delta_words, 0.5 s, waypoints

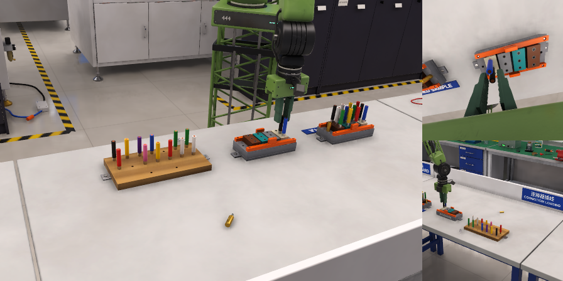R 232 500 1101, 0 100 0, -89 0 -45, 19. Base. Camera 583, 3 46 89, 100 -6 0

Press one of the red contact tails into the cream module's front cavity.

R left 71 up 28 near 30 tipaway 0 open 3 B500500500
